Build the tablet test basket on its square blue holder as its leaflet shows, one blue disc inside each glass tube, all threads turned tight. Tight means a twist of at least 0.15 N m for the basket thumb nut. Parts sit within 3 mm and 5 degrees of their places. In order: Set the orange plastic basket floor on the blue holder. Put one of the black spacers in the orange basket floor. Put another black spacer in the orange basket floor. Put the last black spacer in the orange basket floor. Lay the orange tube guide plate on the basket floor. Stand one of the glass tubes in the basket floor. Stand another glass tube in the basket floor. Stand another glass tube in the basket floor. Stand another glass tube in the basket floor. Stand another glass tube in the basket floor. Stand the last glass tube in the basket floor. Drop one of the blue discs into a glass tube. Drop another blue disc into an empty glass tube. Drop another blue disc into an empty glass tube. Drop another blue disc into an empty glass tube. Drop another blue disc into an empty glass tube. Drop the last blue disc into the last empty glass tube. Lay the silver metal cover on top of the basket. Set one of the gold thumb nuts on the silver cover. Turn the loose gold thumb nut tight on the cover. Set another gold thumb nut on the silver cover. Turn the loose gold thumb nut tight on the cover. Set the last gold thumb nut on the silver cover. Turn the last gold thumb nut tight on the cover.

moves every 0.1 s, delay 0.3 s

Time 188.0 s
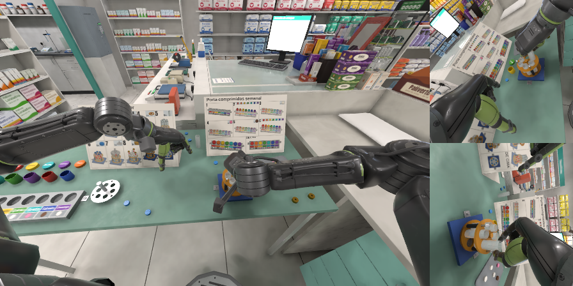C541 R528605328545584532444498583012t514527624i515563625m507545564r490543557l478542552e597553290 L472587330501600500428501431065t515507624i515399625m506457574r490460566l479461559e385551285

R501505499
R501505498
R501504499
R501505499t501507499i501493498
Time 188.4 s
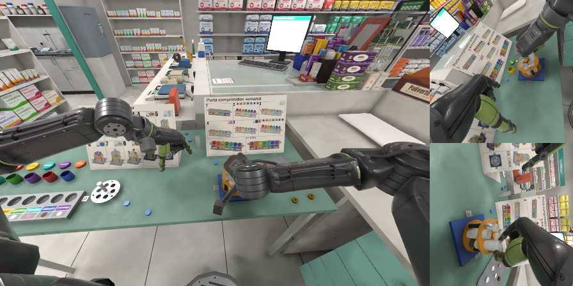C541 R528608328544584532444498583012t514527624i515562625m507545563r490543556l478542551e596554290 L472588330501600500428501431065t515507624i515399625m506457574r490460566l479461559e385551285

Rt500503499i500497499
Rt500499500i500501500
Rt500497500i500503500
Rt500496500i500504500
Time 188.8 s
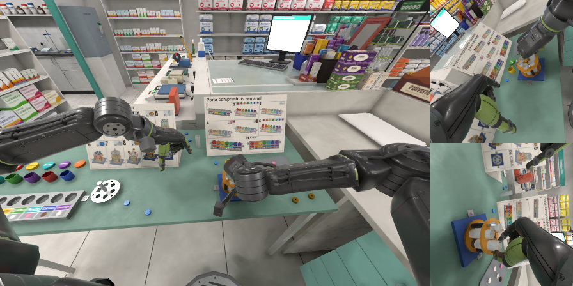C541 R528610328545584532444498583012t515527624i515562625m507545563r489543556l478542551e596556290 L472587330501600500428501431065t515507624i515399625m506457574r490460566l479461559e385551285

hold
Rt500499500i500504500m500499504r500498502l500499501
Rm500498507r500498506l501498505
Rm500499509r500500505l501499503
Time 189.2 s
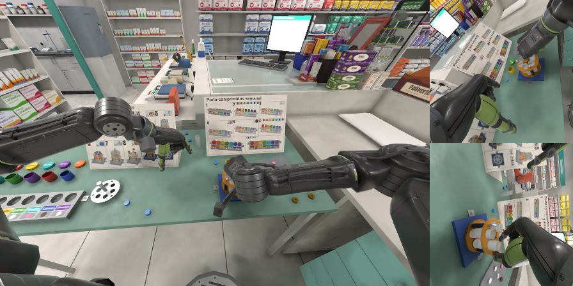C541 R528610328544584532444498583016t514524624i515565625m507545563r489543556l478542551e596556290 L472587330501600500428501431065t515507624i515399625m506457574r490460566l479461559e385551285

Rt501501500i500501500r500500503l501499505
Rm499501504r500500502l501499504
hold
Rm500500502r500500502l500499502
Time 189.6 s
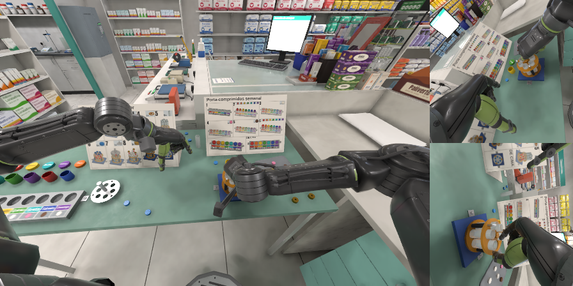C541 R528610328544584532444498583018t514523624i515569625m507543569r490541561l478540554e596556290 L472587330501600500428501431065t515507624i515399625m506457574r490460566l479461559e385551285

Rr500500502l500500502 L501498499
R502494499499500501500m500500501r500500502 L502492504500498500500
R506488499499499501500r500500502 L503487512500494500500
R517485499497495503500 L506493526500490500500
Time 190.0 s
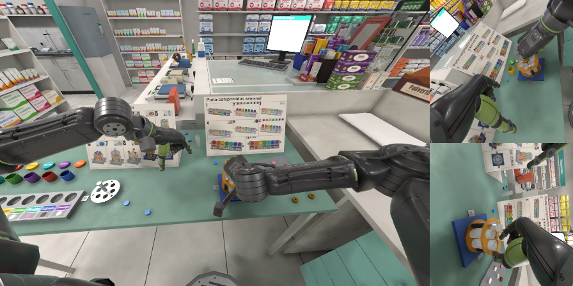C541 R528610328544584532444498583018t515524624i515570625m506543574r490541563l478539558e596556290 L472587330501600500428501431065t515507624i515399625m506457574r490460566l479461559e385551285

R530487500495492506500 L508504538500486500500t500495500i500504500
R539491500494490508500 L510510544500483501500t500487500i500512500
R542494498493488508500 L510511547501482501500t500488500i500512500
R542496496492488508500e544493451 L510511549501481500500t500489500i500511500e527499526
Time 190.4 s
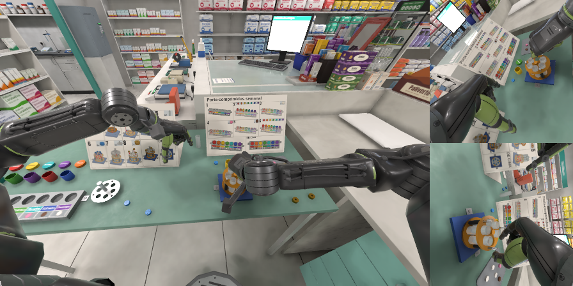C541 R533606328540586531440499580018t515524624i515570625m506543574r490541565l478539560e602554287 L474585338501600500436501424064t515507624i515399625m506457574r490460566l479461559e388550289

R542496495492488508500 L509511549501481500500t500488500i500512500e531500527
R541498494492488508500 L508510549501481500500t500487500i500512500e533502526
R541500494491488507500 L507511548501482500500t500498500i500501500e534503524
R542502494490488507500 L503512549501482501500t500493499i500506499m500500498r500500499l500500499
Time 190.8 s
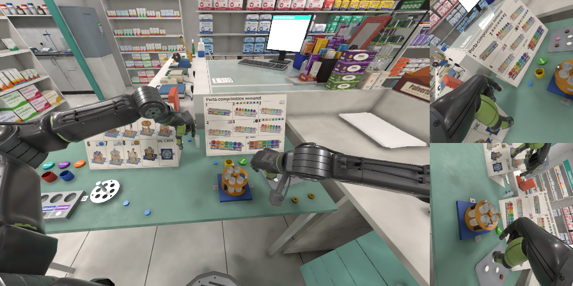C541 R549604327525593526428500569018t515524624i515570625m506543574r490541566l478539560e621551268 L477589359501600499458500409043t515493624i515414625m506457574r490460566l479461559e397550300

R541501494490487507500 L500512549501481501500t500498500i500503500m500499500r500500501l500499500
R538503493490487506500 L498516546501483500500r500500501
R535503492491488505500 L499521543502485500500t500498500i500504500r499500500
R530502492492490504500 L499524533502489500500t501490499i501511499m500500498r500500497l500500498
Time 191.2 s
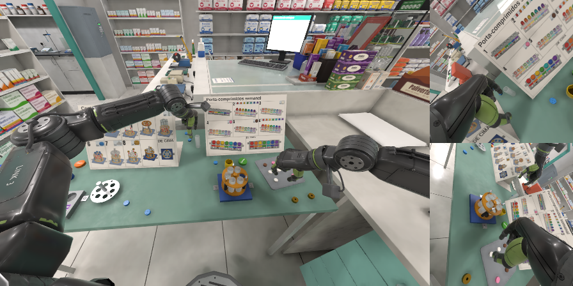C541 R567604325511598517417500555018t515524624i515570625m506543574r490541566l478539560e632551250 L480595380501600499484499401029t515483624i515423625m506457574r490460566l479461559e412552310

R524502493493492503500 L500525522501493500500t500499500i499500500m500501500r500500499l500501500
R517501495495494501500 L500520512501496500500t500502500i500497500r500500501e516508505
R511500496496495501500 L499515505m500500501e508503502
R505499497 L499507500501499500500r500500501e505503502
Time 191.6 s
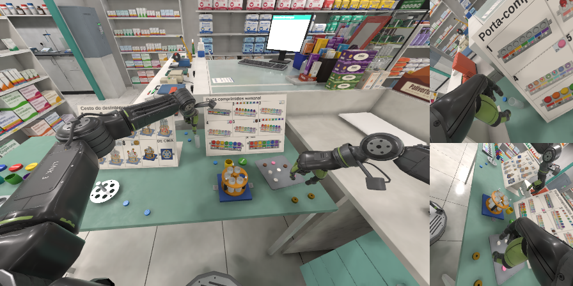C541 R581606321501600505409499541018t515524624i515570625m506543574r490541566l478539560e634554243 L480604397501600499504499400019t516477624i516431625m506456573r490460565l478460558e425556316

hold
L499499499
hold
hold
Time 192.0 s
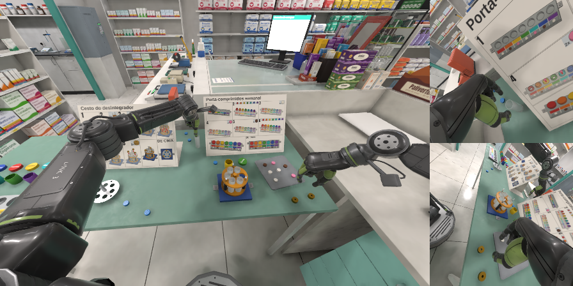C541 R585607320499600501407499536018t515524624i515570625m506543574r490541566l478539560e634555243 L480610399501600500507500400025t515481624i515425625m506456574r490460566l478461559e429558317

hold
R498499499
R497499500
hold
hold
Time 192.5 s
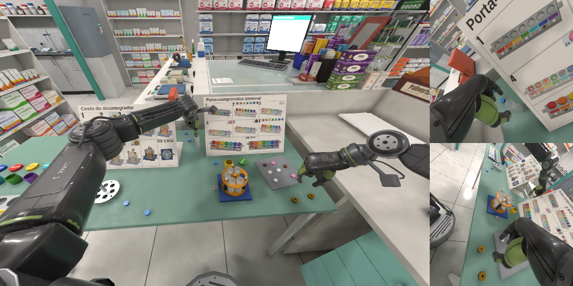C541 R585607320500600501407500536018t515524624i515570625m506543574r490541566l478539560e634555243 L480610399501600500507500400025t515481624i515425625m506456574r490460566l478461559e429559317

hold
L500505498
L500510497
L500513497
L499512499
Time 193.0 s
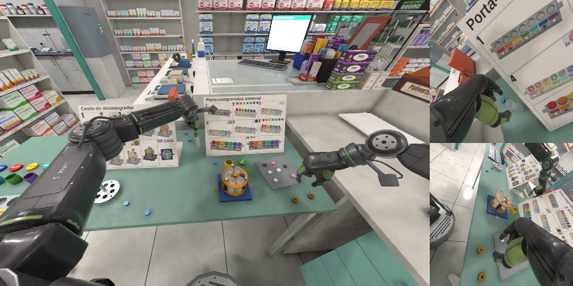C541 R585607320500600501407500536018t515524624i515570625m506543574r490541566l478539560e634555244 L480610399501600500507500400025t515481624i515425625m506456574r490460566l478461559e429559317

L499510499
L499507499
hold
hold
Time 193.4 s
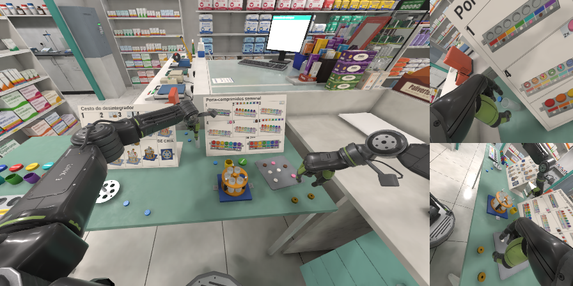C541 R585607320500600501407500536018t515524624i515570625m506543574r490541566l478539560e634555244 L480616399501600500507500400025t515481624i515425625m506456574r490460566l478461559e429561317

Lt500494500i500505500
Lt500488500i500511500
Lt500492500i500508500
Lt500496499i500504499m500500499r500500499
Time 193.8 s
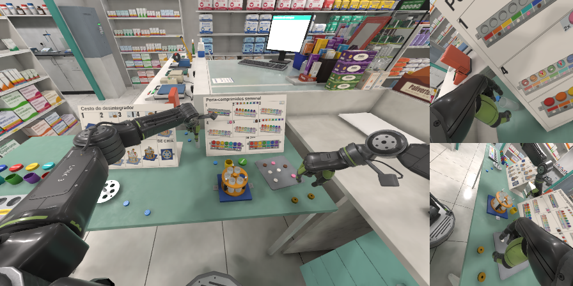C541 R585607320500600501407500536018t515524624i515570625m506543574r490541566l478539560e634555244 L480618399501600500507500400025t515481624i515425625m506456574r490460566l478461559e429562317

Lt500498500i500503500m500500501
Li500503500m499500500
Lt501494499i501507499m500500497r500499498l501499498
Lt501493498i501508498r500500497l501499497
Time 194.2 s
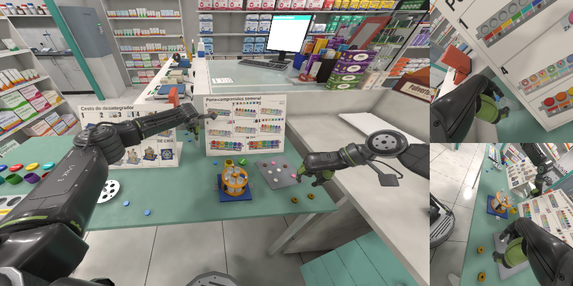C541 R585607320500600501407500536018t515524624i515570625m506543574r490541566l478539560e634555244 L480618399501600500507500400013t515472624i515434625m506456574r490460566l478461559e429562317

Lt500491498i501509498m500500497r500500497
Lm500500497r500500497l501500498
Lm500500497r500500497l501500498
Lm500500497l500500498
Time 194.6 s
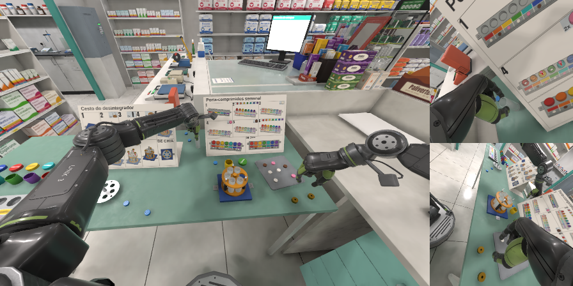C541 R585607320500600501407500536018t515524624i515570625m506543574r490541566l478539560e634555244 L480618399501600500507500400011t516471624i516435625m506456571r490459564l479461558e429562317

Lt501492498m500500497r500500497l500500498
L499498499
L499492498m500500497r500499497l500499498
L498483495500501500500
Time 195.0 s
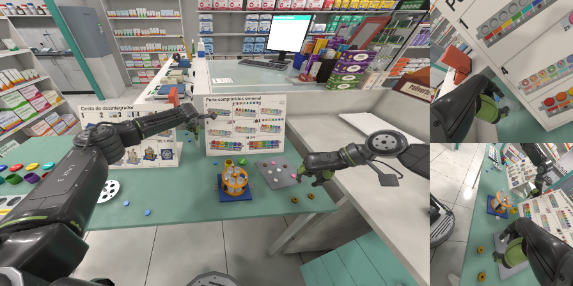C541 R585607320500600501407500536018t515524624i515570625m506543574r490541566l478539560e634555244 L480618399501600500507500400010t515471624i516436625m506456568r490460561l479460555e429562317

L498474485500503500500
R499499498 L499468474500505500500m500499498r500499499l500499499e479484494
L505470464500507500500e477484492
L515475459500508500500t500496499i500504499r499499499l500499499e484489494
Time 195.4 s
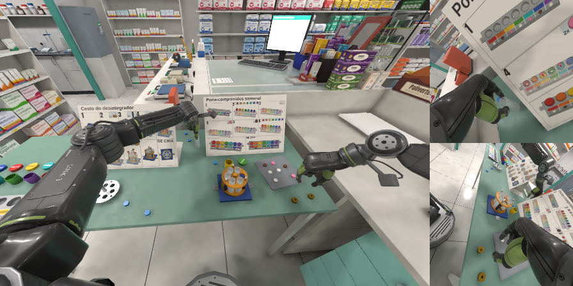C541 R585607320500600501407500536018t515524624i515570625m506543574r490541566l478539560e634555244 L480614398501600500506500400010t515471624i515436625m506456565r490459558l479460552e428561317

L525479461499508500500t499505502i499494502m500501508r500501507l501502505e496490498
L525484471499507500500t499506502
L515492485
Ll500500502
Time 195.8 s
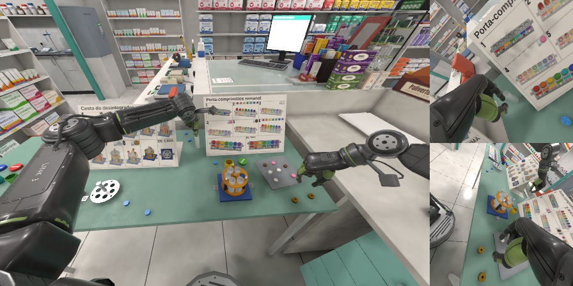C541 R585607320500600501407500536018t515524624i515570625m506543574r490541566l478539560e634555244 L483602385500600501497501400000t516463622i516444623m506455563r490458557l478458551e419555314

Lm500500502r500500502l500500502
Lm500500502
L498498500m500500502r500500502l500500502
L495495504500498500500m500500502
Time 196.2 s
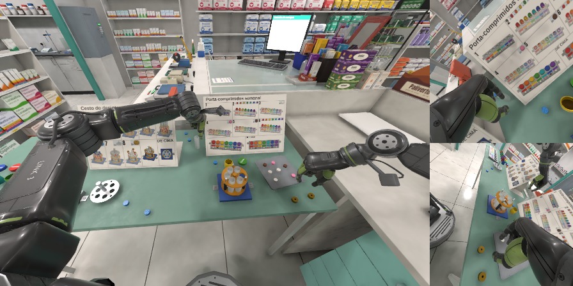C541 R585607320500600501407499536018t515524624i515570625m506543574r490541566l478539560e633555244 L489598378500600500491500400007t515469624i516437626m507456571r490459564l479461557e419552314

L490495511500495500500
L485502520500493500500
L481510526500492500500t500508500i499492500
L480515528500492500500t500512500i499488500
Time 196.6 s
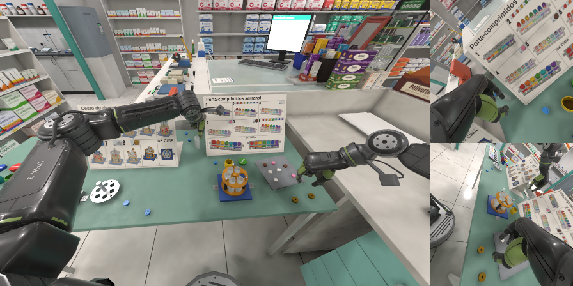C541 R585607320500600501407500536018t515524624i515570625m506543574r490541566l478539560e634555244 L489597378500600500492500400008t515469624i516437626m507457573r490460566l479461559e420552314

L484517526501494500500
L491518522501496500500
L496517515
L499513508
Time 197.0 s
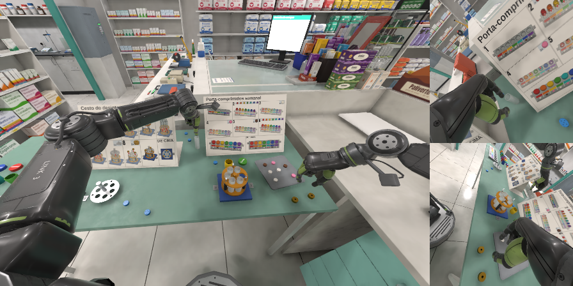C541 R585607320500600501407500536018t515524624i515570625m506543574r490541566l478539560e634555244 L482601389500600499503499400017t515476624i515431626m507457574r490459566l479461559e422554315

L500509503
hold
hold
hold
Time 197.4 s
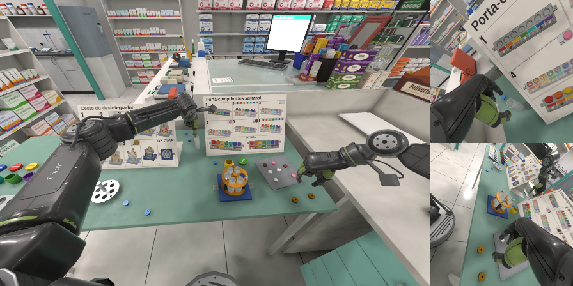C541 R585607320500600501407500536018t515524624i515570625m506543574r490541566l478539560e634555244 L479608396500600500507500400025t515481624i515425626m507457574r490459566l479461559e426558317

L499505499500500499500
L499511499
L499514499e502504500
L499513499
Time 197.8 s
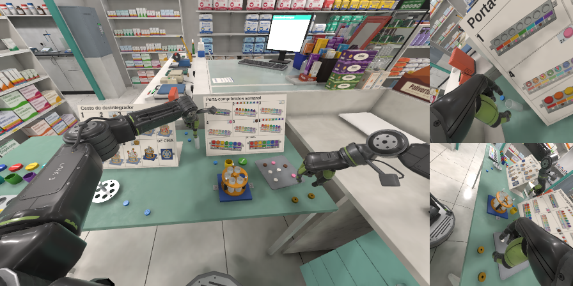C541 R585607320500600501407500536018t515524624i515570625m506543574r490541566l478539560e634555244 L480610397500600500507500400026t515481624i515425626m507457574r490459566l479461559e427559317

L499509499
L499506499
L499503499
hold
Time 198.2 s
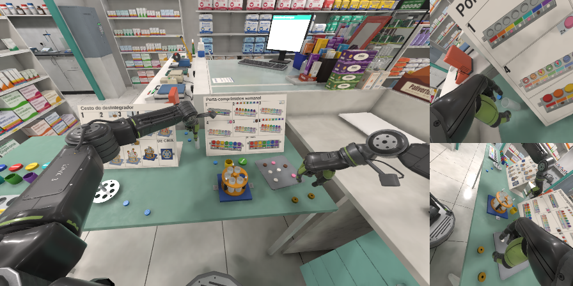C541 R585607320500600501407500536018t515524624i515570625m506543574r490541566l478539560e634555244 L480615397501600500507500400026t515481624i515425626m507457574r490459566l479461559e427561317

hold
L499498499t500494500i500507500
Lt500498500i500503500
Lt500493499i501507498m500500499r500500499l500500499
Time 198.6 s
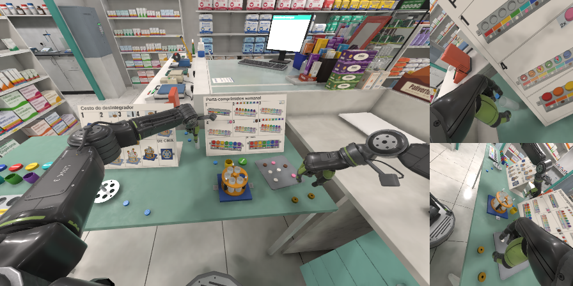C541 R585607320500600501407500536018t515524624i515570625m506543574r490541566l478539560e634555244 L480617397501600500507500400026t515481624i515425626m507457574r490459566l479461559e427562317

Lt500496500i500507500m500500501r499500500l501500500
Li500505500
Lt500498501r500500501l500500501
Lt500497500i500503500
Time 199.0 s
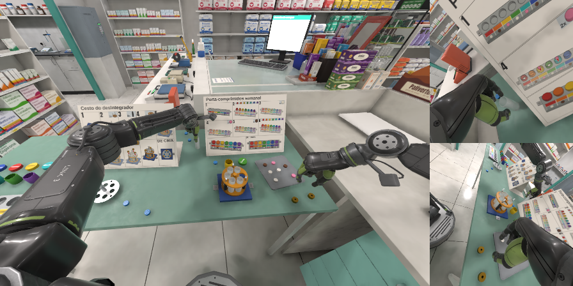C541 R585607320500600501407500536018t515524624i515570625m506543574r490541566l478539560e634555244 L480617397501600500507500400017t515476624i515431625m507457573r490459566l479461559e427562317

Lt500496500
Lt500497499i500504499m499500499r500500499
Lt500493498i501508497m500500497r500500497l501500498
Lt501492498i502509497
Li501508498m500500497r500500497l501500497
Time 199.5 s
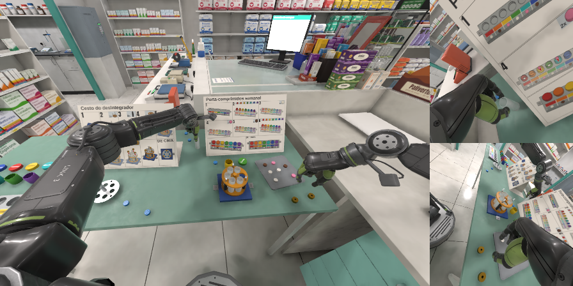C541 R585607320500600501407500536018t515524624i515570625m506543574r490541566l478539560e634555244 L480617397501600500507500400012t515473625i515435626m507457575r490459566l478461560e427562317

Lt501491498m500500497r500500497
Lm500500497r500500497l501500497
Lm500500497r500500497
L499498499
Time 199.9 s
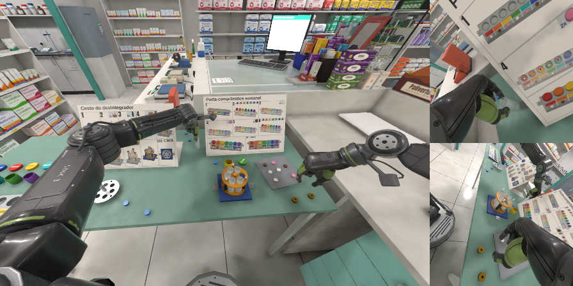C541 R585607320500600501407500536018t515524624i515570625m506543574r490541566l478539560e634555244 L480617397501600500507500400011t515473624i515437625m507457571r490460563l479461557e427562317

L499492498m500500497r500500497l500500498
L499483496
L499472487500502500500m500500497r500499497l500500498
L500466477500504500500
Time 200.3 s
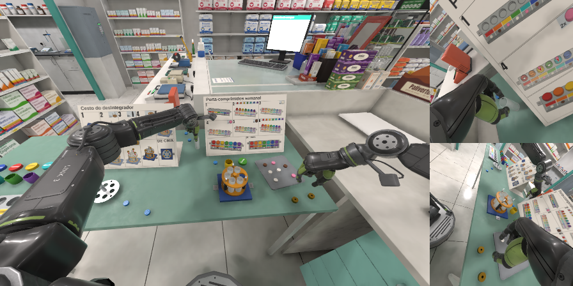C541 R585607320500600501407500536018t515524624i515570625m506543574r490541566l478539560e634555244 L480617397501600500507500400011t515472624i515437625m507456568r490460560l480461555e427562317

L505465468500506500500m500499497l500499499
Re500500502 L512468462500508500500e485484494
L522473462500508500500r499499499l500499499e494484497
L530476464499508500500
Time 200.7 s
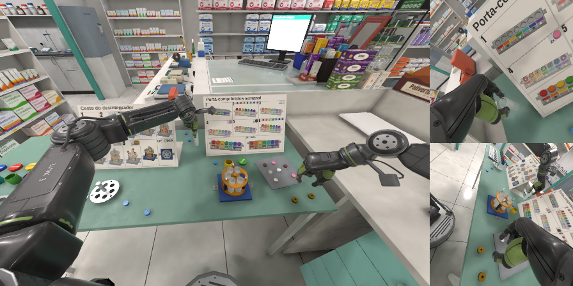C541 R585607320500600501407500536018t515524624i515570625m506543574r490541566l478539560e634555244 L480605390501600500503500400011t515472624i515437625m507456565r491459557l479460552e422557315

L534480465499508500500
L535480466499509500500r500498499l500499499
L535483464499509500500
L533484463500509500500
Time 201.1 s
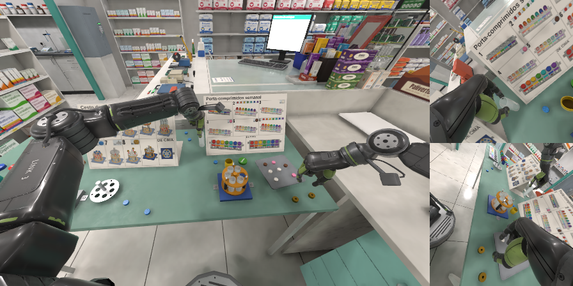C541 R585606320500600501407500536018t515524624i515570625m506543574r490541566l478539560e634555244 L490593375501600501491501400011t515472624i515437625m507455563r490458556l479459551e419550314

L533485462500509500500
L532488463499509500500e517490505
L534493463499509500500
L535497464500509500500
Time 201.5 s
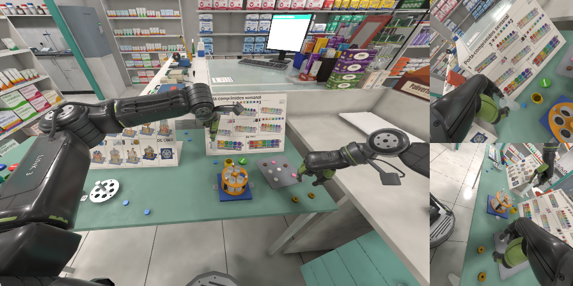C541 R585606320500600501407500536018t515524624i515570625m506543574r490541566l478539560e634554244 L505587359501600501478501403011t515472624i515437625m507455563r490457555l478458551e424547316

L535504466500509499500
L531508470500508499500
L524512476499507500500
L516513483500505500500e516503502
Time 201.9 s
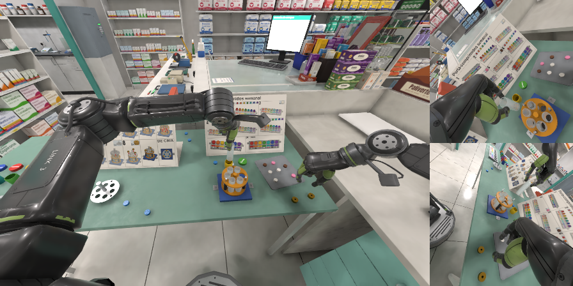C541 R585607320500600501407500536018t515524624i515570625m506543574r490541566l478539560e634555244 L520585344501600500465501406011t515472624i515437625m507455563r490457555l478458551e433545318

L508512491
L502508496500501500500
L500504498
hold
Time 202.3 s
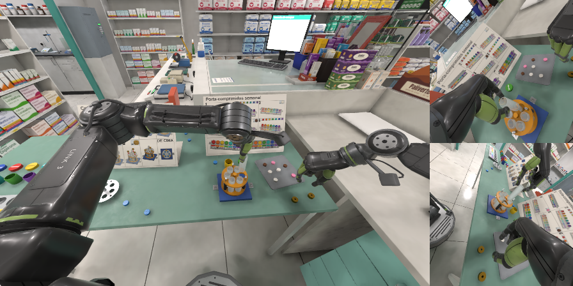C541 R585606320500600501407500536018t515524624i515570625m506543574r490541566l478539560e633554244 L530590335500600500456500410011t515472624i515437625m507455563r490457555l478458551e441546320

L499500499
hold
hold
hold
